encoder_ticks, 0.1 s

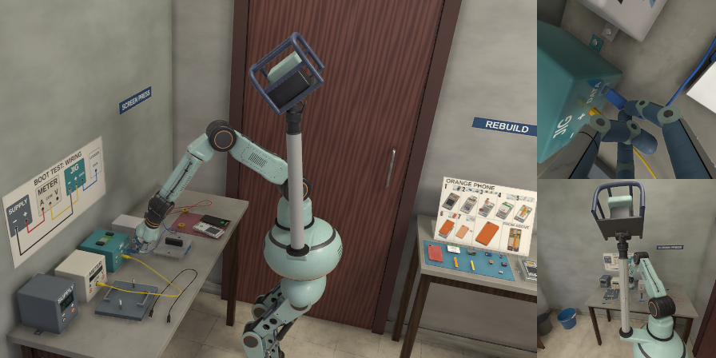R joints -30 42 98 -55 17 -101, 538 270 849, 43 3 -90, -90 -1 -43, 9, tips 0 25 108, 6 2 144, -6 1 144. Torso joints 278. Base. Camera -265 1780 2006, 17 -88 -43, -97 -23 8
1708,2521,3166,1417,2247,902,9,0,25,108,6,2,144,-6,1,144,278,0,0,2048

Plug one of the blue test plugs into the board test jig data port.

1710,2523,3159,1427,2248,890,0,0,25,108,-2,0,139,2,0,139,278,0,0,2048
